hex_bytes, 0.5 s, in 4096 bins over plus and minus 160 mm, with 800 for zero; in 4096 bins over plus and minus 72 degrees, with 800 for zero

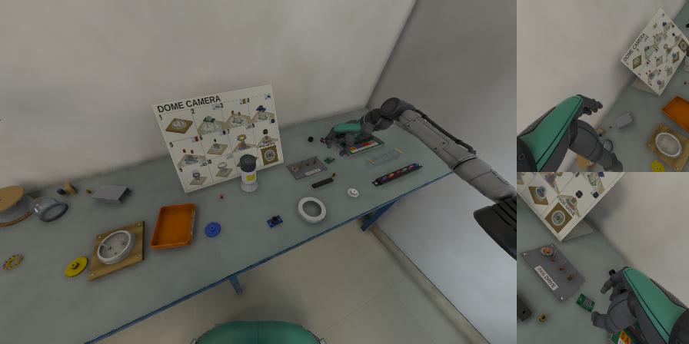R 292 419 505, 0 100 1, -63 -1 78, 23, tips 15 20 124, 15 73 125, 6 43 74, -10 40 66, -21 39 59. L -445 146 196, 0 100 0, 0 0 -100, 96, tips 15 12 123, 21 -106 124, 4 -106 125, -13 -107 122, -28 -104 102. Base. Head 0 32. Camera 1179, 0 74 68, 100 0 0

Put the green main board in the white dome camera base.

82081084D80080080EC18800800800800800800800800800800800800800800800800800800800800800000800800800800800800800800800800800800800800800800800800800800
